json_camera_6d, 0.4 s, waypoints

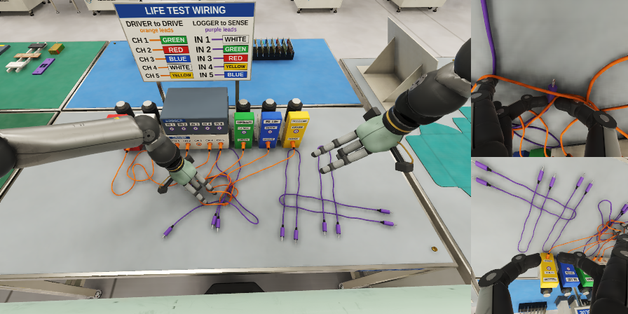R 303 -1 562, -16 45 88, -94 18 -27, 23, tips 0 -21 128, 23 102 130, 0 20 130, -23 103 129. L -154 101 783, 22 52 82, -74 -46 49, 8, tips 0 16 128, 23 -85 141, 0 -10 130, -23 -87 140. Base. Head -2 53. Camera 694, 0 -60 -80
{"right": {"position": [0.303, -0.001, 0.562], "rotation": [0.285, 0.871, -0.400, -0.945, 0.185, -0.270], "gripper": 0.023, "thumb": [0.000, -0.021, 0.128], "index": [0.023, 0.102, 0.130], "middle": [0.000, 0.020, 0.130], "ring": [-0.023, 0.103, 0.129]}, "left": {"position": [-0.154, 0.101, 0.783], "rotation": [-0.639, 0.715, -0.283, -0.737, -0.463, 0.493], "gripper": 0.008, "thumb": [0.000, 0.016, 0.128], "index": [0.023, -0.085, 0.141], "middle": [0.000, -0.010, 0.130], "ring": [-0.023, -0.087, 0.140]}, "base": [0.000, 0.000, 0.000], "head": [-0.033, 0.927]}

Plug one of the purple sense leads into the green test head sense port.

{"right": {"position": [0.303, -0.001, 0.561], "rotation": [0.284, 0.872, -0.399, -0.945, 0.185, -0.270], "gripper": 0.023, "thumb": [0.000, -0.021, 0.128], "index": [0.023, 0.103, 0.129], "middle": [0.000, 0.020, 0.130], "ring": [-0.023, 0.102, 0.129]}, "left": {"position": [-0.154, 0.109, 0.785], "rotation": [-0.650, 0.708, -0.277, -0.731, -0.483, 0.481], "gripper": 0.026, "thumb": [0.000, 0.024, 0.129], "index": [0.023, -0.108, 0.123], "middle": [0.000, -0.021, 0.130], "ring": [-0.023, -0.102, 0.130]}, "base": [0.000, 0.000, 0.000], "head": [-0.033, 0.926]}
